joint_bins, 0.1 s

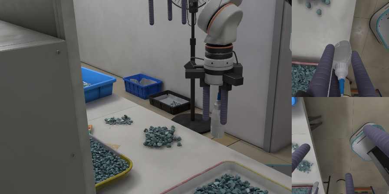R joints 130 11 63 83 102 97 -151, 591 38 274, 0 0 -100, 0 -100 0, 116. L joints 145 -2 -40 120 50 -45 -81, 436 484 92, 0 0 -100, -45 -89 0, 37. Torso joints 631. Camera 484 1274 446, 15 -92 -35, -99 -15 -5

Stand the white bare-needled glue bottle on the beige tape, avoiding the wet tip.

128 128 128 128 128 128 128 255 127 127 128 125 128 125 132 78 128
